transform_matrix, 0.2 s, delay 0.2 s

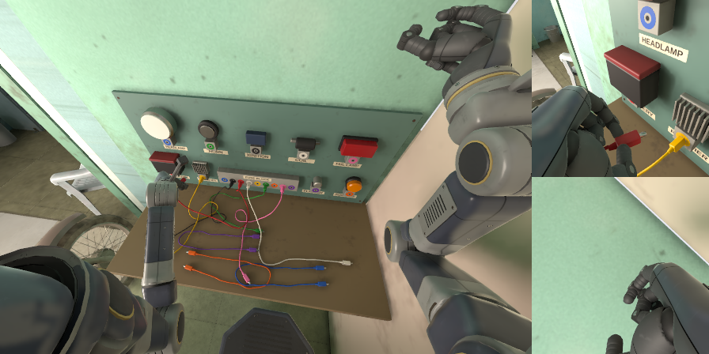R 495 -162 691, 78 62 9, 59 -78 23, 24, tips 16 20 106, 16 74 107, 7 44 74, -10 40 66, -21 39 60. L 510 394 189, 50 -11 -86, -35 -93 -9, 3, tips 19 -33 107, 18 -56 109, 7 -45 63, -10 -43 56, -22 -42 51. Base. Camera 110 12 757, 64 9 -76, 15 -99 0
right matrix: -0.215 0.586 0.781 0.495 0.125 -0.777 0.617 -0.162 0.969 0.230 0.093 0.691; gripper: 0.024; thumb: 0.016 0.020 0.106; index: 0.016 0.074 0.107; middle: 0.007 0.044 0.074; ring: -0.010 0.040 0.066; little: -0.021 0.039 0.060
left matrix: 0.789 -0.351 0.505 0.510 -0.343 -0.933 -0.112 0.394 0.510 -0.085 -0.856 0.189; gripper: 0.003; thumb: 0.019 -0.033 0.107; index: 0.018 -0.056 0.109; middle: 0.007 -0.045 0.063; ring: -0.010 -0.043 0.056; little: -0.022 -0.042 0.051
base: 0.000 0.000 0.000

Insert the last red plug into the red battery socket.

right matrix: -0.216 0.586 0.781 0.495 0.124 -0.777 0.617 -0.162 0.968 0.230 0.095 0.691; ring: -0.010 0.040 0.065
left matrix: 0.847 -0.139 0.513 0.496 -0.164 -0.986 0.004 0.486 0.506 -0.087 -0.858 0.164; gripper: 0.000; thumb: 0.019 -0.048 0.098; index: 0.022 -0.039 0.097
